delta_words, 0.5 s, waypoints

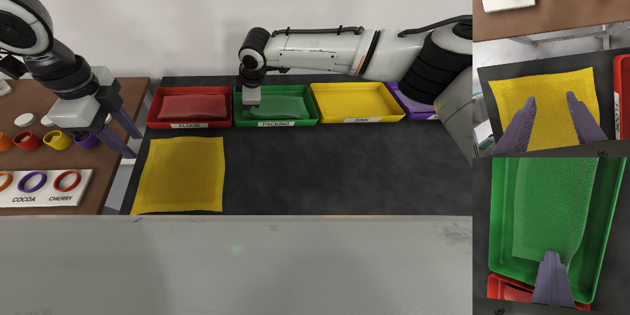R 40 433 466, -1 94 34, 2 34 -94, 0. L -262 343 237, 0 100 0, -4 0 100, 50. Base. Head 0 60. Camera 466, 0 87 50, 100 0 0

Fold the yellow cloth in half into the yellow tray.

R up 1 near 44 tipaway 0 L right 0 B500500500
